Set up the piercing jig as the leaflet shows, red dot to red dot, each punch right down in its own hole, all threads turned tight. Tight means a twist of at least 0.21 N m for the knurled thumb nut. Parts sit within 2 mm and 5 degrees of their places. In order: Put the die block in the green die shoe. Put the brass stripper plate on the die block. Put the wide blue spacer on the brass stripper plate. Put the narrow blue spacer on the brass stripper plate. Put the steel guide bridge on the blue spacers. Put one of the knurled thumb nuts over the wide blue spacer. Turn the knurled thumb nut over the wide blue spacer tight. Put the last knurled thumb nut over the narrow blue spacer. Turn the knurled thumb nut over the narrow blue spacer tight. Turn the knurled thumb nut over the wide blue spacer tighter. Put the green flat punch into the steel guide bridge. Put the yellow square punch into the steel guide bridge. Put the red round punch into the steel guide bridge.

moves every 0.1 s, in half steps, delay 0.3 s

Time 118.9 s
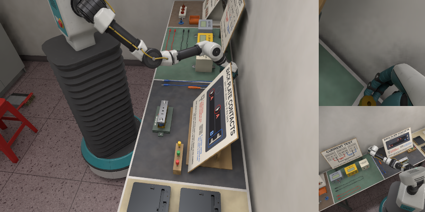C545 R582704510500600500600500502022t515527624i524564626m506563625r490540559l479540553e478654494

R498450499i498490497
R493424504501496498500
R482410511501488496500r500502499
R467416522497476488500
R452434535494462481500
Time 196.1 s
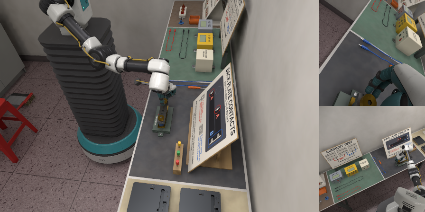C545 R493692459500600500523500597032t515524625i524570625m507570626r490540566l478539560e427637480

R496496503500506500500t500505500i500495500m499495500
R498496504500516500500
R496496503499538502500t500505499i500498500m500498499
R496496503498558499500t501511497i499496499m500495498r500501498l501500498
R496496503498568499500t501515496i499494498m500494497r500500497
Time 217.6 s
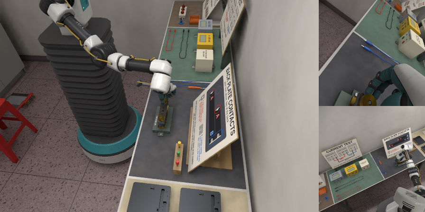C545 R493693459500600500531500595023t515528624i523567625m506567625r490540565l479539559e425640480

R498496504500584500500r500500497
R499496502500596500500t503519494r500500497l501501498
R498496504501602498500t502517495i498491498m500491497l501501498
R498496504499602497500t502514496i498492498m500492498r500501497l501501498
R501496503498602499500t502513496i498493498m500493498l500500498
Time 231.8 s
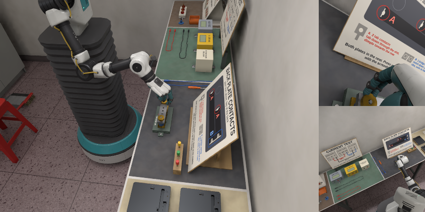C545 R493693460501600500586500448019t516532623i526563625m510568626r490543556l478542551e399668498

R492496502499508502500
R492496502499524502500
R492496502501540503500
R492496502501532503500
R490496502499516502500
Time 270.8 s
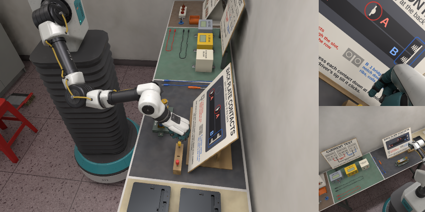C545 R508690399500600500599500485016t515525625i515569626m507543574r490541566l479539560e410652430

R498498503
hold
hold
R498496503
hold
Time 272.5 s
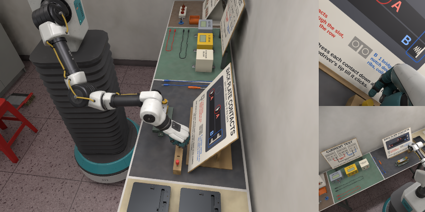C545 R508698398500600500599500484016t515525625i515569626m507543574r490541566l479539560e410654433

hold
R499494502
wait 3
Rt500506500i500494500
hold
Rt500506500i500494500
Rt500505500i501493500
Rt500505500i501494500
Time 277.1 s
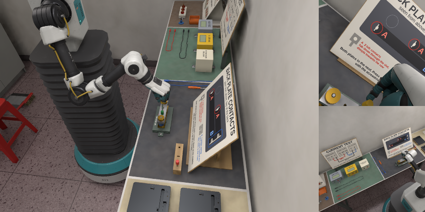C545 R491680445500600501599500484003t515533624i516558626m507544564r490541558l478541553e398670453

R500502503498498499500
R500508503498496499500
R500510503
R500508503
R500506503
hold
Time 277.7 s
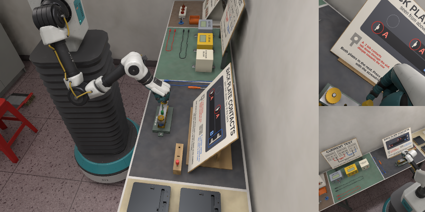C545 R491681445500600500599500485003t515533624i516558626m507544564r490541558l478541553e397670454

hold
hold
R498504503
R496514502500500497500
R496522502
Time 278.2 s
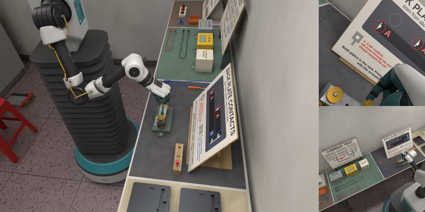C545 R492682445500600500599500485003t515533624i516558626m507544564r490541558l478541553e397670454

R499526502
R500524503
R499522502
R499516502
R500514503
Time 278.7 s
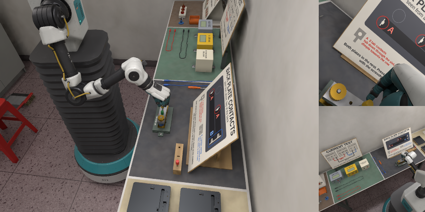C545 R491689445501600500599499485003t515533624i516558626m507544564r490541558l478541553e394672456

R500512503
R499512502
R499506502
hold
hold
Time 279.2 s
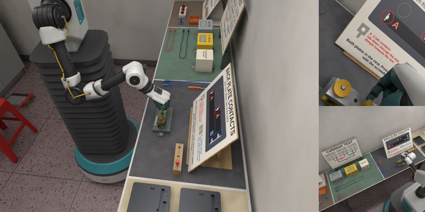C545 R491693445501600500599499485003t515533624i516558626m507544564r490541558l478541553e392672457

hold
hold
R500500503
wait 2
R499500502t501506498i501494498r500501500
Rt500502500i500498500
Rt500499500i500501500r500499500
Rt500497500i500503500r500499500
Rt500495500i499505500
Rt500491500i499511499m500499504r500500502l500500503
Rt500494500i499511499m500500504r500499506l500499503
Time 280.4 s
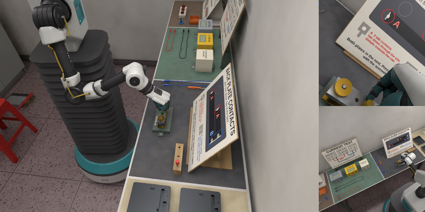C545 R491694445501600500599499485005t515532625i516559626m507544564r490541558l478541552e392672457

Rt500497500i500507500m500500504
Ri500501500r500500504l500500502
Ri500498500m499500506r500500502l500500502
Ri500498500r500500502
Rm500499503r500500502l501500502
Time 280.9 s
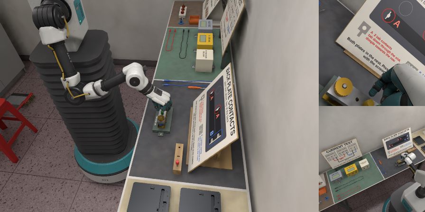C545 R491694445501600500599499485018t515525625i515571625m507544569r490540563l478540555e392672457

Rm500500501
hold
Rm500501501l500500501
R500492500
R500472497498500499500l500499501
R502452487498500496500
R506446460492500490500
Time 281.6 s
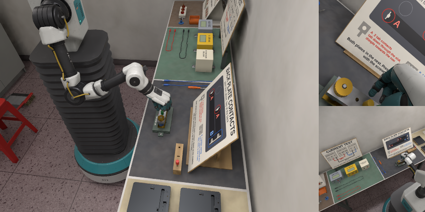C545 R491693445501600500599499485017t515525625i515569625m506543574r490540566l479540559e392672457

R511454429488502482500
R514466407486502475500
R517476397484500474500
R518484395488500479500
R519490393492500487500
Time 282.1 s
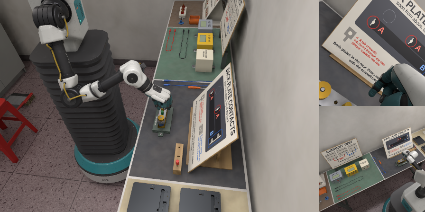C545 R493683434511599494598488485017t515525625i515569625m506544574r490540566l478539559e388665440

R521496390500500497500
R523502387503500507500
R525508385508502516500
R525512388513502524500
R524514404513500524500
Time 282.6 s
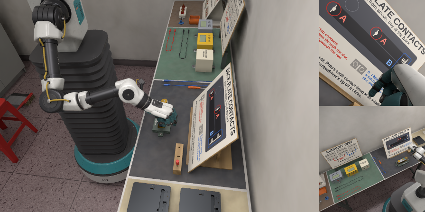C545 R499681404521597488596477486017t515525625i515569625m506544574r490540566l478539559e387649420

R520516423512500521500
R511524446508500516500
R505530472504500508500
R500530493502500504500
R499514502499500502500
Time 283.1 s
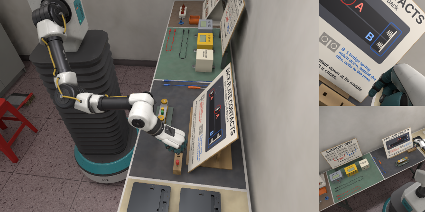C545 R504686378503600499599497484017t515525625i515569625m506544574r490540566l478539559e410643422

R498500503
hold
hold
hold
hold
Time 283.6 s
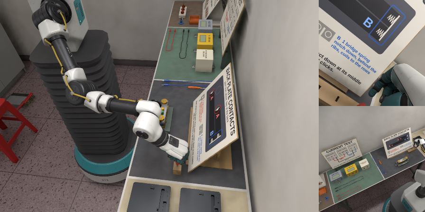C545 R505691376500600500599500484017t515525625i515569625m506544574r490540566l478539559e414643424

R496494502
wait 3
R499508502
R498522503
R498528503
R498526503
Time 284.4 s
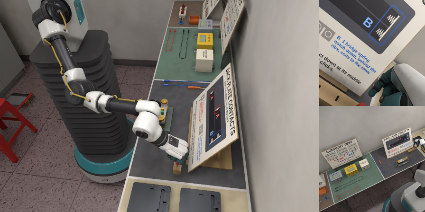C545 R504692376500600500599500484017t515525625i515569625m506544574r490540566l478539559e414643424

R498514503
hold
hold
hold
hold
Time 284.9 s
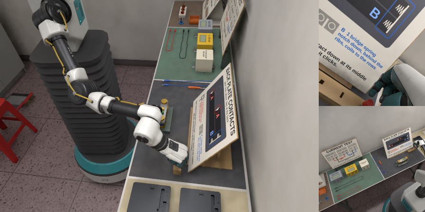C545 R504698376500600500599500484017t515525625i515569625m506544574r490540566l478539559e415644425

Rt500506500i500495500
hold
Rt500506500i500495500
Rt500505500i500494500
Rt500505500
Rt500505500i501494500
Rt500506500i501494500
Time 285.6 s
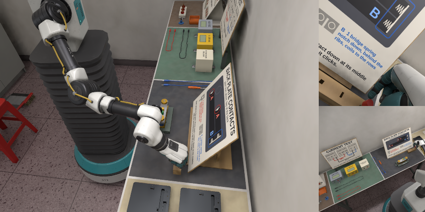C545 R504698376500600500599500484008t515531625i515564626m506544574r490540566l478539559e415644425

Rt500504498i501495498
Rt501508497i501492497m500500497r500500497l501501498
hold
Rt501510498i501491498m500500497r500500497l501500497
R498488503m500500497r500500497l500500498
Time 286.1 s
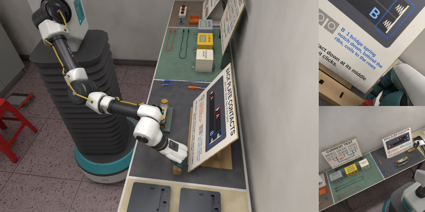C545 R504698376500600500599500484003t515534625i516559626m506544574r490540566l479539559e415644425

R498478503m500500497r500500497l500500498
R499462502
R498454503m500500497r500501497l500501498
R498450503
R496456502
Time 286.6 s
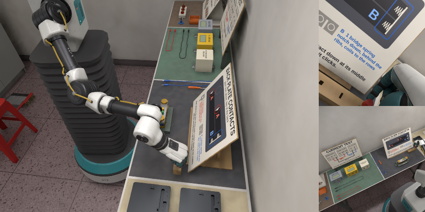C545 R504695376500600500599500484002t515535625i516559626m507544569r490540561l479540556e414643424

R496470502m500500497r500501499l500501498
R498488503
hold
Rr499501499
Rt500507498i501493498r500501499
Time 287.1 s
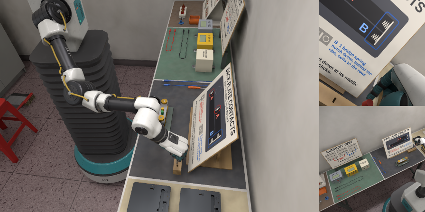C545 R504686376500600500599500484002t515535625i516559626m507544565r490541558l478541553e413642422

Rt500502499i500498499r501500500
Rt500499500i500501500r500499501
Rt500497500i499503500
Rt500495500i499505500
Rt500490499i499510499m500499503r500500502l500500502
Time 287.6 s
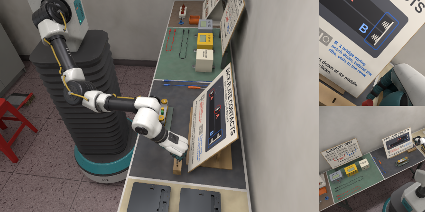C545 R504686376500600500599500484003t515534625i515560626m507544564r491542558l478541552e413642422

Rt500493499i500507499m500497504l500498505
Rm500500507r500499506l500499504
Rl500500503
Ri500499500m500501504r500499505l500500502
R498498503i500499500r500500502
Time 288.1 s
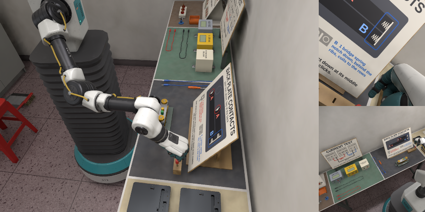C545 R504686376500600500599500484015t515525624i515569625m507542568r490541560l478540555e413642422

R498514503m499500502
R496528502t500501500l501500501
R498522503m500501502
R499506502
Rl500499501
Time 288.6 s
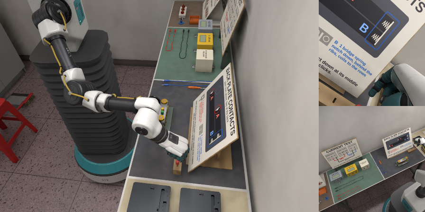C545 R504689376500600500599500484016t515525624i515569625m506543573r490540566l478540558e413642423

hold
R496498502
R498510503
R498522503
R498526503
